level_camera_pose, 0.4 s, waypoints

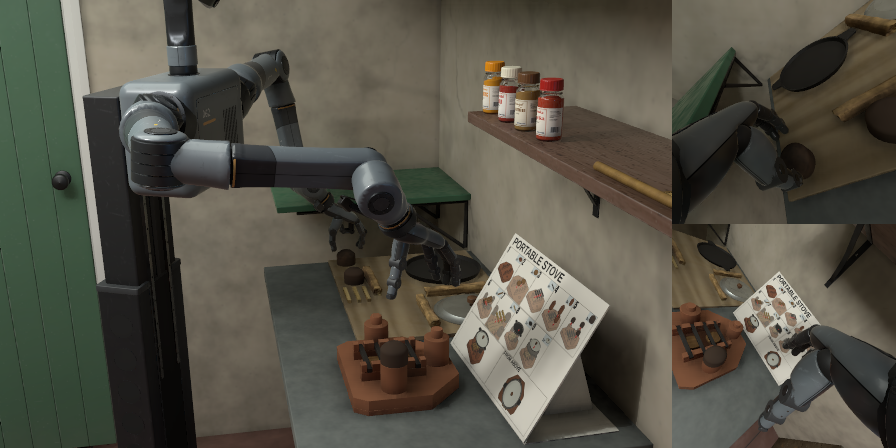R 130 530 1296, 0 100 0, 80 0 61, 96, tips 17 -13 122, 29 106 123, 6 107 125, -18 107 121. L 12 774 2206, 1 100 1, -95 1 -30, 62, tips 17 -7 124, 27 -85 125, 6 -86 125, -13 -40 67. Base. Camera 845, -1 31 95, 100 3 0
R532633574500600500580500561096t500500500i500500500m500500500r500500500 L503693802501600501405501470062t500500500i500500500m500500500r500500500 B500500500

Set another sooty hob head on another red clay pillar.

L502704802501600501405501469067t500502500i500497500m500497500
